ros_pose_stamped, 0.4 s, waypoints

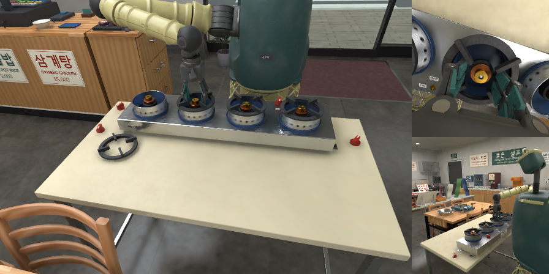R 504 -248 142, -1 0 -100, 0 -100 0, 61. Base. Camera 1365 30 665, -75 -22 -62, -23 97 -6
pose: {position: {x: 0.5037, y: -0.2476, z: 0.1419}, orientation: {x: 1.000, y: 0.000, z: -0.004, w: 0.001}}
gripper: {position: 0.0605}
base: {forward: 0.0000, left: 0.0000, turn_left: 0.000}

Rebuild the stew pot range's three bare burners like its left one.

pose: {position: {x: 0.5038, y: -0.2480, z: 0.1407}, orientation: {x: 1.000, y: 0.000, z: -0.009, w: 0.001}}
gripper: {position: 0.0727}
base: {forward: 0.0001, left: 0.0001, turn_left: 0.000}
